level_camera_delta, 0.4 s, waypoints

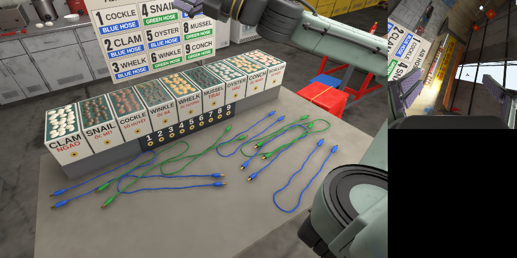R -49 43 551, -85 -31 43, -1 -80 -60, 120. Base. Camera 608, -4 67 75, 100 6 0

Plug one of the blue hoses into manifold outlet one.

R503536533447504515500 B500500500
